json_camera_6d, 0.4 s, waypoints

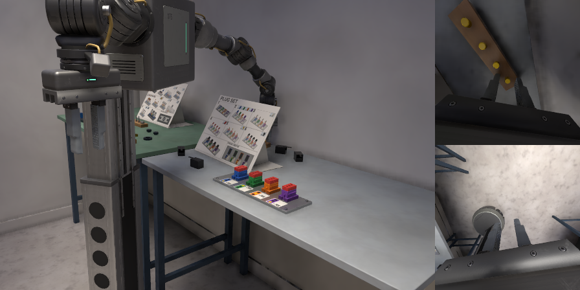R -214 -2 611, -2 96 27, -65 19 -73, 28. L 245 -29 1916, -3 97 26, 99 -2 16, 32. Base. Camera 503, 2 -97 -26
{"right": {"position": [-0.214, -0.002, 0.611], "rotation": [0.757, 0.191, -0.624, -0.653, 0.187, -0.734], "gripper": 0.028}, "left": {"position": [0.245, -0.029, 1.916], "rotation": [-0.161, -0.259, 0.952, 0.987, -0.018, 0.162], "gripper": 0.032}, "base": [0.000, 0.000, 0.000]}

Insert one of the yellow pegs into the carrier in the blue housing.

{"right": {"position": [-0.214, -0.002, 0.611], "rotation": [0.757, 0.191, -0.625, -0.653, 0.187, -0.734], "gripper": 0.028}, "left": {"position": [0.245, -0.025, 1.917], "rotation": [-0.161, -0.259, 0.952, 0.987, -0.019, 0.162], "gripper": 0.001}, "base": [0.000, 0.000, -0.001]}
